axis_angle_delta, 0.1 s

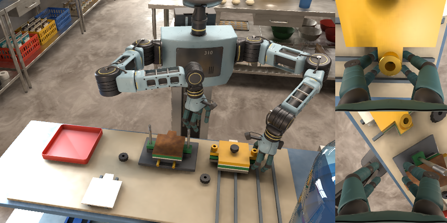R 355 -26 129, 3 10 -99, 72 -69 -5, 49, tips 19 -33 131, 19 33 131, -19 33 131, -19 -33 131. L 483 196 31, -2 -18 -98, -98 21 -2, 44, tips 18 30 131, 19 -30 131, -19 -30 131, -19 29 131. Base. Camera 1270 -171 897, -79 2 -61, 4 100 -1

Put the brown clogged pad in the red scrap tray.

right position: -2.1 -4.5 -0.2; rotation: -0.13 0.11 -0.99 30.9; gripper: 4.9; thumb: 0.0 0.0 0.0; index: 0.0 0.0 0.0; middle: 0.0 0.0 0.0; ring: 0.0 0.0 0.0
left position: 0.0 0.0 0.0; gripper: 4.4; thumb: 0.0 0.0 0.0; index: 0.0 0.0 0.0; middle: 0.0 0.0 0.0; ring: 0.0 0.0 0.0
base: 0.0 0.0 0.0
